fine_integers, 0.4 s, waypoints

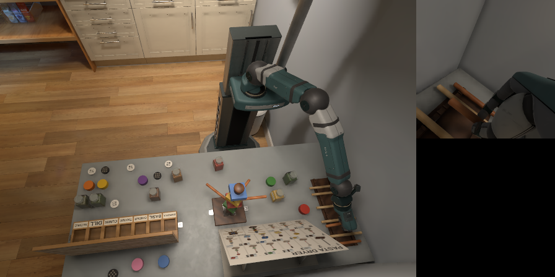R 743 277 83, 0 22 -97, 100 7 2, 0, tips 15 35 124, 16 56 125, 7 45 63. Base. Camera 838 -374 1115, -50 10 -86, 14 99 3
74297,27739,8283,-20302,-21810,-2476,26,1473,3529,12393,1612,5614,12467,655,4496,6265,0,0,0

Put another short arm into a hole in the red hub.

71109,17419,15494,-23025,-15459,-3276,0,1801,5231,11785,1903,4079,11848,652,4494,6247,1,0,2
